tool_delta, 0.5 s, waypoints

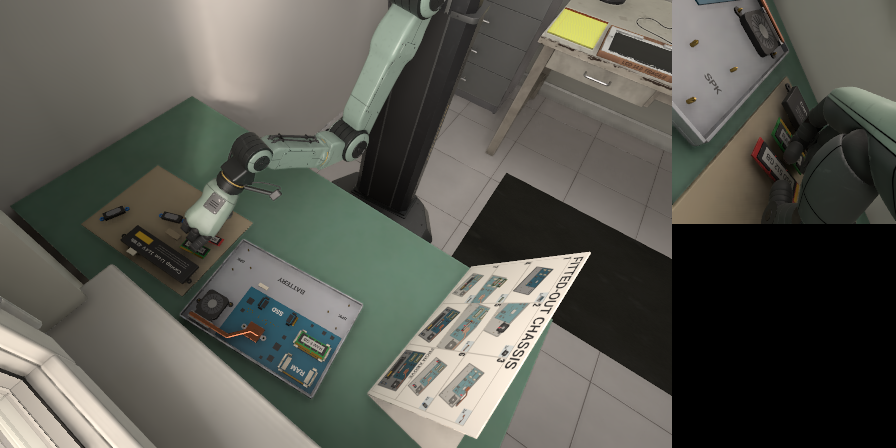R -271 821 514, -40 91 14, -43 -5 -90, 11, tips 22 35 129, 23 78 130, 8 52 89, -13 48 80. Base. Camera 836, 6 82 56, 100 -7 0

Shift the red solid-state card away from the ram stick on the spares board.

R501500501500500500494t500505500i501495500m499500500r500500500 B500500500
